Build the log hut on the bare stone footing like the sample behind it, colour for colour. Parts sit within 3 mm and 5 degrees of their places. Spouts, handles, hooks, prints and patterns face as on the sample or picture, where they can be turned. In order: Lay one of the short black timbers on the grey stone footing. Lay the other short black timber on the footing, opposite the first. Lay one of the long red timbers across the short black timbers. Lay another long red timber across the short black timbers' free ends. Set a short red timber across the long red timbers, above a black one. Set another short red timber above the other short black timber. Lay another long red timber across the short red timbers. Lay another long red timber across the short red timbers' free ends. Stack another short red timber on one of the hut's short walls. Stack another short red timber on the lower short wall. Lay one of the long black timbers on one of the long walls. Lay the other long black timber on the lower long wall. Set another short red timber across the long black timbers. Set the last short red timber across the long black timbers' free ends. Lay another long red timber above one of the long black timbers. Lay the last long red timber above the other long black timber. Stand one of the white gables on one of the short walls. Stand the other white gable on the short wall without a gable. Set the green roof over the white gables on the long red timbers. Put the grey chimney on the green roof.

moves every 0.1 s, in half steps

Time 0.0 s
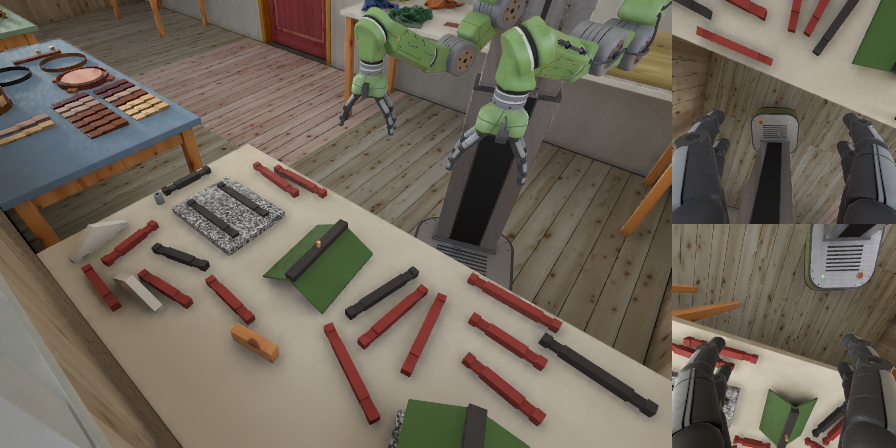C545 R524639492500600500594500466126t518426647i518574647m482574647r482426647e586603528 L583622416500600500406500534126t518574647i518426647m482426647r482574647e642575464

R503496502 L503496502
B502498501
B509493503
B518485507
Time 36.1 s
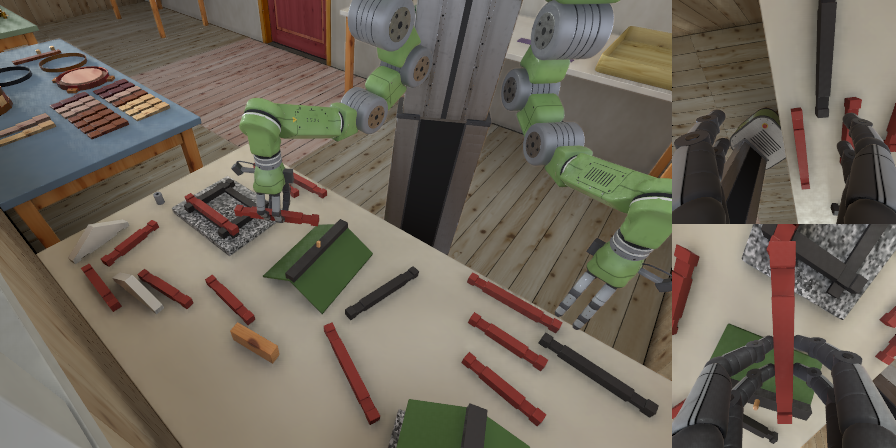C545 R462661422501600500519500598016t518484646i518516646m482516646r482484646e519617471 L632663361499600500423500436126t518574647i518426647m482426647r482574647e626618435

R413524594502536501500
R416526597502536501500
R418526598502536501500
R419526599500538503500
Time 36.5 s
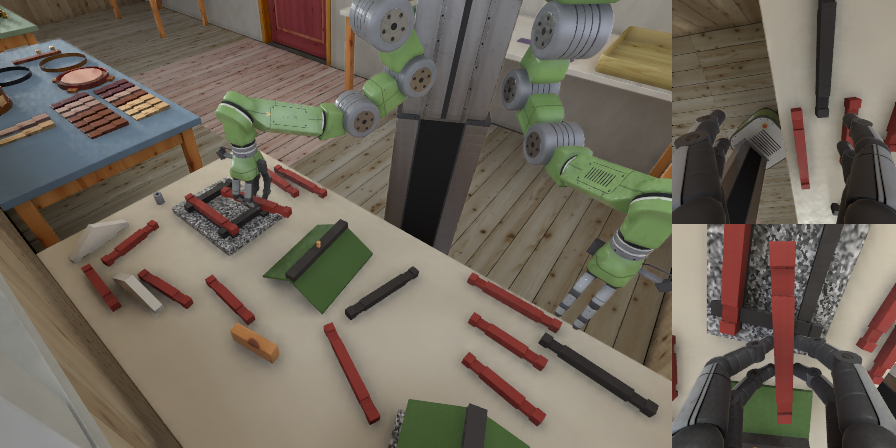C545 R445667442501600499544500590016t518484646i518516646m482516646r482484646e514619472 L632663361499600500423500436126t518574647i518426647m482426647r482574647e626618435

R423526597500536503500
R433524588502530501500
R447518573502526501500
R467510548502518501500
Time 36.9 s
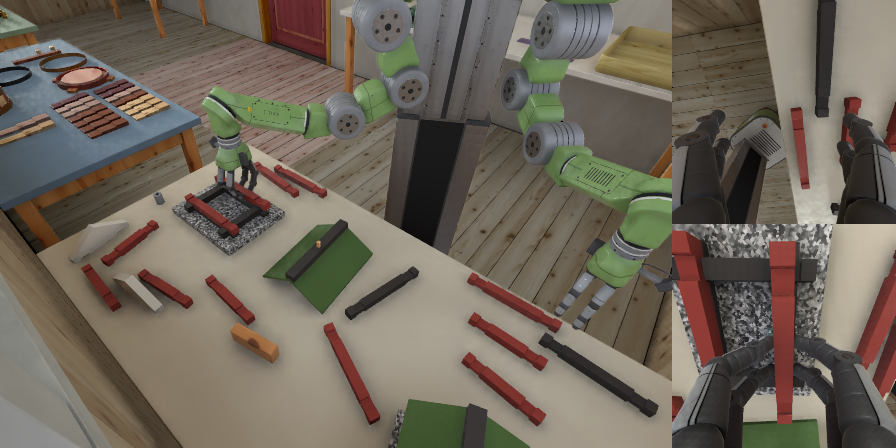C545 R432672458501600499562500579016t518484646i518516646m482516646r482484646e507622473 L632663361499600500423500436126t518574647i518426647m482426647r482574647e626618435

R483504525
R495500509502502501500
hold
hold
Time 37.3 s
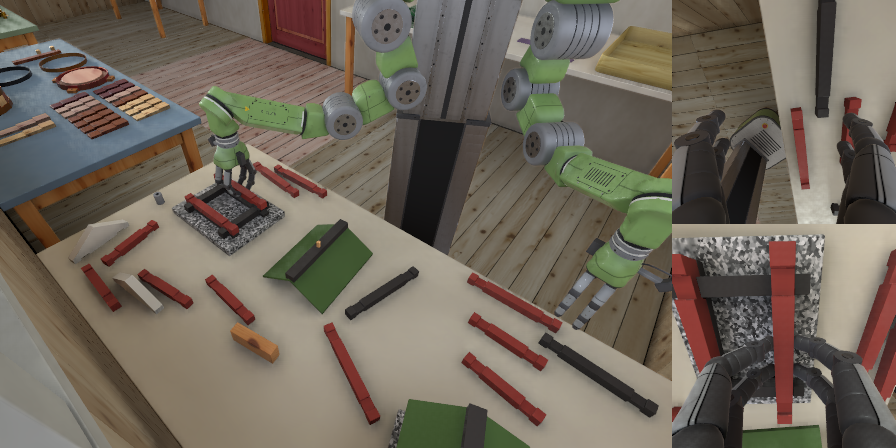C545 R431673460501600500563500577016t518484646i518516646m482516646r482484646e505622474 L632663361499600500423500436126t518574647i518426647m482426647r482574647e625618435

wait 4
R503496502
hold
hold
hold
R502498501
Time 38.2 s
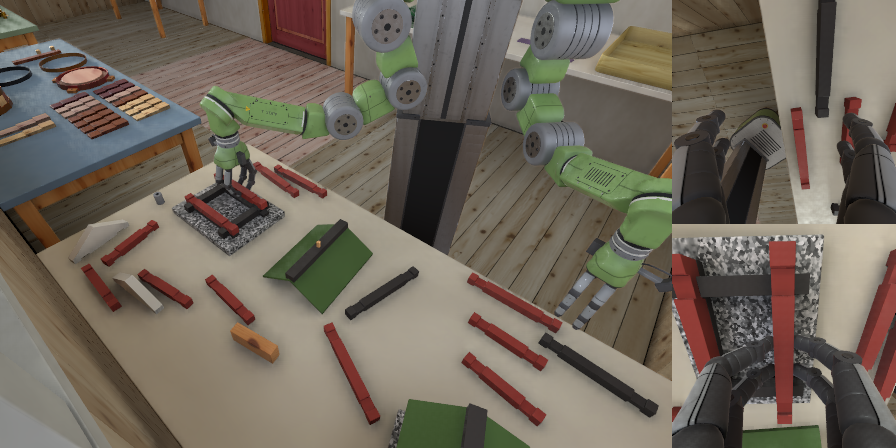C545 R431673460500600500563500578016t518484646i518516646m482516646r482484646e505622474 L632663361499600500423500436126t518574647i518426647m482426647r482574647e626618435

R502504501
R502508501502498501500
R502508501
R503508502
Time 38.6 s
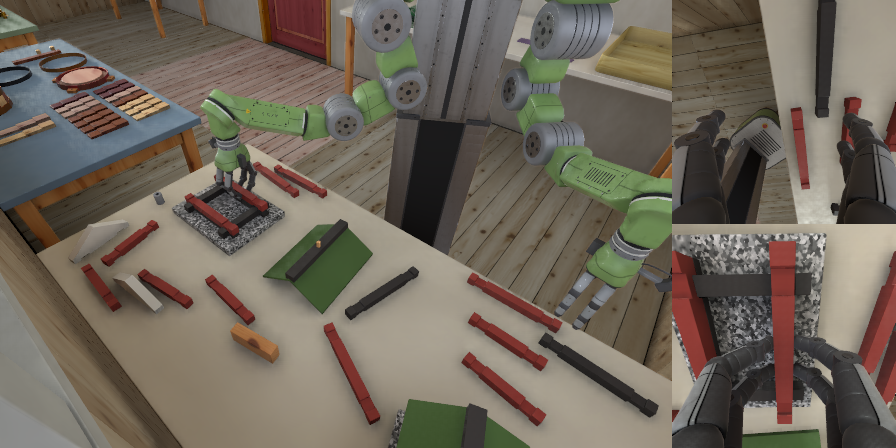C545 R431675460500600501562499578016t518484646i518516646m482516646r482484646e506623474 L632663361499600500423500436126t518574647i518426647m482426647r482574647e626618435

R502508501
R502508501499500502500
R502506501
R503504502
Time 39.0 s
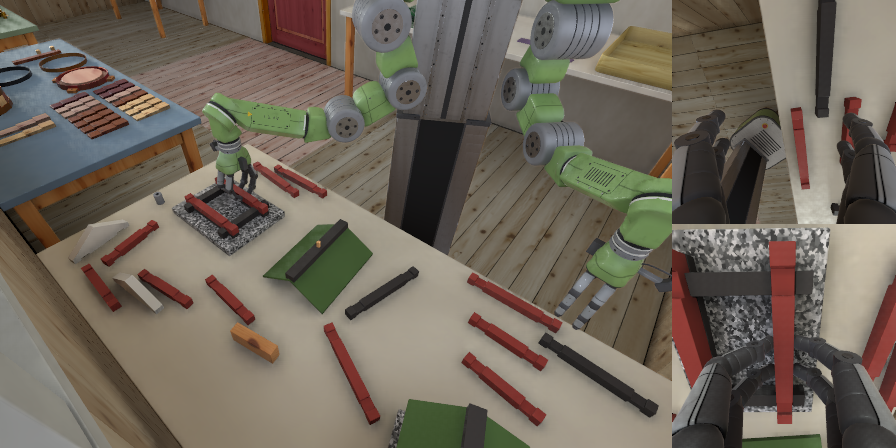C545 R431677460500600500562500578016t518484646i518516646m482516646r482484646e506624474 L632663361499600500423500436126t518574647i518426647m482426647r482574647e626618435

R500500503
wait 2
Rt500510496i500485494m500484494r500515494
R502496501t500504499i500494498m500493498r500507498
Rt500499500i500501500m500501500r500499500
Rt500499500i500501500
Rt500498500i500501500m500501500r500499500
